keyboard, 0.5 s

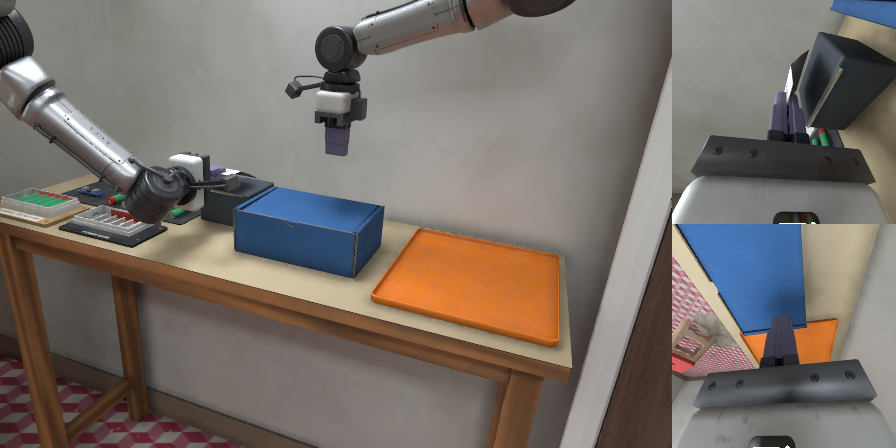R 13 215 909, 0 100 0, 37 0 93, 0. L -223 285 952, 36 2 93, -1 100 -1, 0. Base. Camera 1228, 2 37 93, 100 -5 0

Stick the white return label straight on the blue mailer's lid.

L> d68 r25 s45 k6 j2
